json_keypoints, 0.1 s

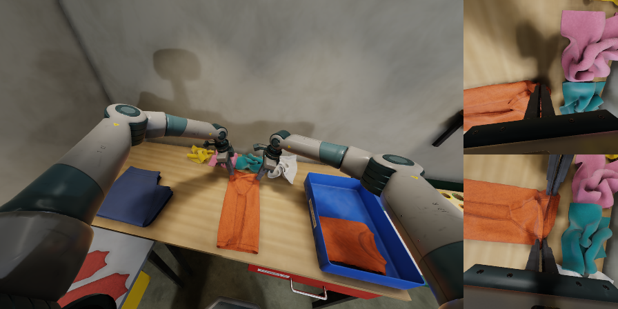R 702 -37 49, 3 24 -97, 100 0 3, 7. L 710 109 50, 3 -24 -97, 100 0 3, 4. Base. Camera 141 14 675, 75 12 -65, 16 -99 0
{"right": {"points": [698.5, -66.0, 165.5, 688.3, -36.8, 48.8, 714.8, -36.9, 49.5]}, "left": {"points": [706.8, 138.5, 166.1, 722.0, 109.5, 50.1, 698.0, 109.4, 49.4]}, "base": [0.0, 0.0, 0.000]}

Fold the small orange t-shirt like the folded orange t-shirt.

{"right": {"points": [675.9, -67.8, 193.4, 667.6, -38.3, 76.7, 694.1, -38.3, 77.8]}, "left": {"points": [683.7, 136.8, 194.5, 698.7, 108.0, 78.5, 678.7, 108.0, 77.7]}, "base": [0.0, 0.1, 0.000]}
